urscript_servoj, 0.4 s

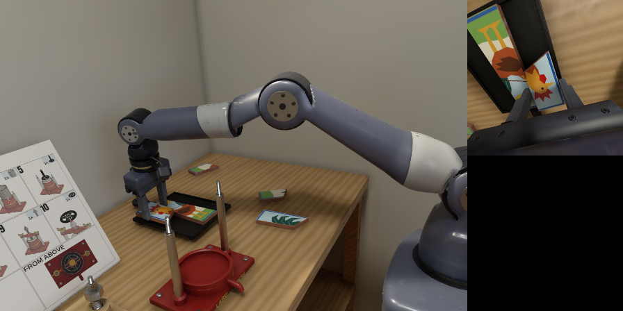R joints -19 69 25 -7 83 -163, 708 192 46, 8 -10 -99, -3 99 -10, 52. Torso joints 471. Base. Camera 56 717 476, 56 -75 -35, -82 -57 -8
servoj([-0.3256, 1.2085, 0.4364, -0.1183, 1.4489, -2.8392])
rq_move(135)
set_torso([0.471])
set_base([0.000, 0.000, 0.0000])

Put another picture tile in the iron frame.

servoj([-0.3255, 1.2122, 0.4520, -0.1185, 1.4296, -2.8365])
rq_move(158)
set_base([0.000, 0.000, -0.0003])
